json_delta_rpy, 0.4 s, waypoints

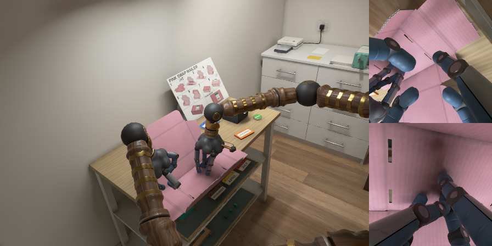R 777 -11 828, 5 16 -99, 59 79 16, 0, tips 0 29 159, 25 5 188, -1 37 190, -26 5 184. L 780 244 942, -1 -29 -96, 2 96 -29, 39, tips 0 19 186, 39 0 148, 0 -40 148, -40 0 148. Base. Camera 172 698 1683, 60 -59 -54, -74 -67 -10

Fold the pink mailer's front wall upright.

{"right": {"position": {"x": -2.7, "y": 1.7, "z": -11.6}, "rotation": {"roll": 0.7, "pitch": 1.4, "yaw": 0.4}, "thumb": {"thumb_x": 0.0, "thumb_y": 1.2, "thumb_z": -1.1}, "index": {"index_x": 6.3, "index_y": 0.0, "index_z": 0.9}, "middle": {"middle_x": 0.0, "middle_y": -2.2, "middle_z": -0.2}, "ring": {"ring_x": -23.3, "ring_y": -4.1, "ring_z": 6.6}}, "left": {"position": {"x": 0.2, "y": 0.2, "z": -0.1}, "grip": 1.00, "thumb": {"thumb_x": 0.0, "thumb_y": 90.5, "thumb_z": -6.9}, "index": {"index_x": 66.9, "index_y": 0.0, "index_z": 31.6}, "middle": {"middle_x": -0.1, "middle_y": -67.1, "middle_z": 31.6}, "ring": {"ring_x": -67.1, "ring_y": 0.1, "ring_z": 31.6}}, "base": {"forward": 0.1, "left": -0.2, "turn_left": 0.0}}
